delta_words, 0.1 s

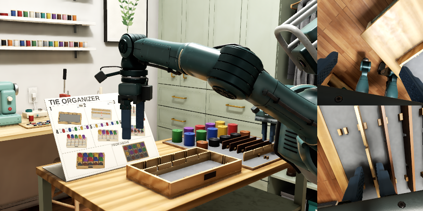R 473 369 1456, 0 100 0, -67 1 75, 23. L -61 201 875, 0 100 0, 21 0 98, 110. Base. Camera 443, 0 16 99, 100 -2 0

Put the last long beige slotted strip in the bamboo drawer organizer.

R left 1 down 7 tipaway 0 B500500500
